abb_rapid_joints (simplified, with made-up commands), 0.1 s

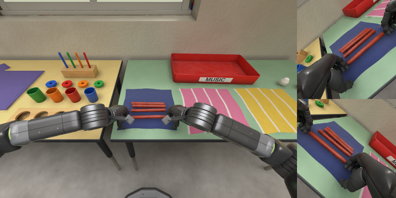R joints 52 42 -58 126 33 -83 59, 445 -107 15, -1 10 -100, 98 18 1, 32, tips 15 23 124, 21 71 125, 4 70 125, -12 71 122, -27 73 109. L joints 70 48 -79 127 37 -75 73, 444 111 15, -2 -10 -99, -99 17 0, 33, tips 15 -22 124, 21 -71 125, 4 -70 124, -13 -72 122, -28 -74 109. Torso joints 206. Base. Head 0 40. Camera 141 0 512, 68 0 -74, 0 -100 0
T_ROB_R: MoveAbsJ [52.1,42.0,-57.7,126.3,33.2,-82.8,59.3], v10, fine, tool0;
T_ROB_R: g_MoveTo 31.9;
T_ROB_R: Set_thumb [14.6,23.3,124.2];
T_ROB_R: Set_index [20.9,70.7,125.1];
T_ROB_R: Set_middle [4.1,69.8,124.5];
T_ROB_R: Set_ring [-12.5,71.2,122.1];
T_ROB_R: Set_little [-27.5,73.4,109.4];
T_ROB_L: MoveAbsJ [70.1,47.8,-78.6,126.6,37.1,-74.6,72.5], v10, fine, tool0;
T_ROB_L: g_MoveTo 33.3;
T_ROB_L: Set_thumb [14.8,-22.4,124.4];
T_ROB_L: Set_index [20.7,-71.1,125.2];
T_ROB_L: Set_middle [4.1,-70.3,124.5];
T_ROB_L: Set_ring [-12.7,-72.2,121.6];
T_ROB_L: Set_little [-27.8,-74.2,108.9];
Set_torso [206.2];
Set_base [0.0,0.0,0.0];
Set_head [0.0,40.0];

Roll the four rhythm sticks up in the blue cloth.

T_ROB_R: MoveAbsJ [52.0,42.0,-57.8,126.1,33.3,-82.7,59.2], v30, fine, tool0;
T_ROB_R: g_MoveTo 28.0;
T_ROB_R: Set_thumb [15.6,29.8,123.2];
T_ROB_R: Set_index [20.9,67.7,124.6];
T_ROB_R: Set_middle [4.1,69.4,125.0];
T_ROB_R: Set_ring [-12.5,66.7,122.1];
T_ROB_R: Set_little [-27.5,68.4,109.4];
T_ROB_L: MoveAbsJ [69.9,47.8,-78.8,126.5,37.1,-74.5,72.5], v30, fine, tool0;
T_ROB_L: g_MoveTo 27.8;
T_ROB_L: Set_thumb [15.3,-31.4,122.9];
T_ROB_L: Set_index [20.7,-67.6,124.7];
T_ROB_L: Set_middle [4.1,-69.7,124.8];
T_ROB_L: Set_ring [-12.7,-66.7,121.6];
T_ROB_L: Set_little [-27.8,-68.7,108.9];
Set_base [-0.1,0.0,0.0];
